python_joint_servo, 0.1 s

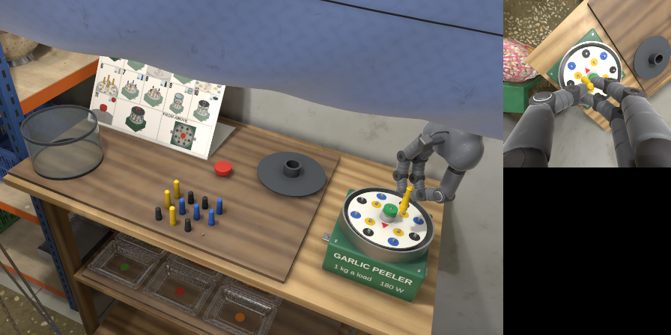R joints 85 59 -98 83 -74 9 46, 786 -514 234, -2 20 -98, 38 91 17, 0, tips 0 -9 174, 15 15 178, -15 -2 172. Torso joints 913. Camera 114 -702 752, 57 53 -63, 72 -69 7
arm.servo_j([1.484, 1.033, -1.710, 1.447, -1.290, 0.165, 0.803])
arm.gripper.move(0.000)
arm.move_thumb(0.000, -0.009, 0.174)
arm.move_index(0.015, 0.015, 0.178)
arm.move_middle(-0.015, -0.002, 0.172)
torso.move(0.913)

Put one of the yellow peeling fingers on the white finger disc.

arm.servo_j([1.506, 1.015, -1.769, 1.412, -1.262, 0.181, 0.754])
arm.move_thumb(0.000, 0.025, 0.152)
arm.move_index(0.015, -0.024, 0.156)
arm.move_middle(-0.015, -0.021, 0.160)
